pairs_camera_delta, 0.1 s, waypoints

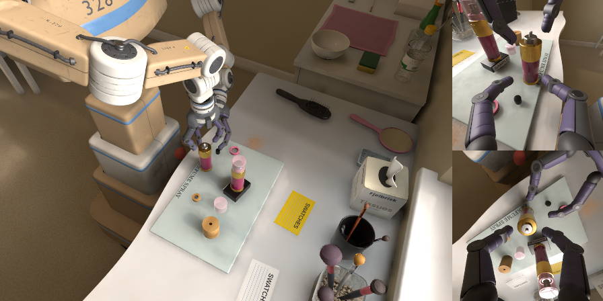R -63 -24 913, -2 61 79, 89 -35 28, 50, tips 0 -34 146, 0 33 147. L -50 -20 997, -13 95 -27, -99 -12 7, 49, tips 0 33 146, 0 -33 147. Base. Camera 839, 1 -61 -79

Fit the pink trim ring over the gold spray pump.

R: position x=+3 y=+1 z=-31 rotation rx=+6.9 ry=+7.2 rz=+13.1 grip=+1 thumb thumb_x=+0 thumb_y=+0 thumb_z=+0 index index_x=+0 index_y=+0 index_z=+0 | L: position x=+49 y=-11 z=+11 rotation rx=+9.4 ry=-3.1 rz=-4.9 grip=-23 thumb thumb_x=+0 thumb_y=-7 thumb_z=-2 index index_x=+0 index_y=+10 index_z=-2 | base forward=+1 left=+0 turn_left=+0.0
